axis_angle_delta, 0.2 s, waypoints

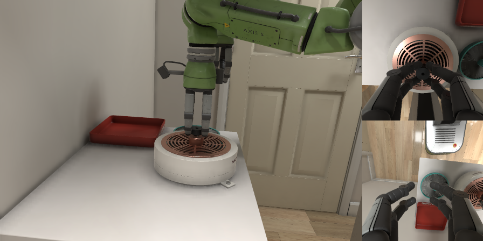R 369 -272 179, 0 0 -100, 0 100 0, 30, tips 18 -23 147, 18 23 147, -18 23 147, -18 -23 147. L 449 -21 97, 0 0 -100, -11 -99 0, 6, tips 18 14 147, 18 -8 148, -18 -12 147, -18 10 148. Base. Camera 515 586 298, -5 -96 -29, -100 3 5

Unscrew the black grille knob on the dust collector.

right position: 0.1 0.0 0.0; gripper: 3.0; index: 0.0 0.0 0.0; middle: 0.0 0.0 0.0; ring: 0.0 0.0 0.0
left position: 0.1 -0.1 0.0; rotation: 0.00 0.00 1.00 29.3; gripper: 0.0; thumb: 0.0 -1.1 -0.5; index: 0.0 1.4 -0.8; middle: 0.0 1.8 -0.8; ring: 0.0 -1.5 -0.8
base: 0.0 0.0 0.0
